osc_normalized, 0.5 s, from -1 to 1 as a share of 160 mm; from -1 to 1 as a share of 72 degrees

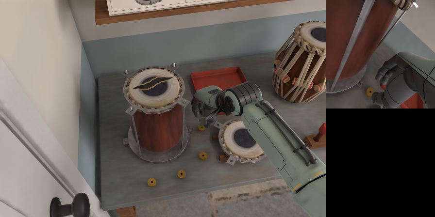R 540 227 84, 0 0 -100, 92 38 0, 31, tips 20 31 148, 31 81 150, 8 82 150, -13 48 79. Base. Camera 32 329 795, 61 4 -79, 2 -100 -3

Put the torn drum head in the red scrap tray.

[0.000, 0.008, 0.827, 0.001, -0.002, -0.059, 0.45, 0.000, 0.000, 0.000, 0.000, 0.000, 0.000, 0.000, 0.000, 0.000, 0.000, 0.000, 0.000, 0.000, 0.000, 0.000]
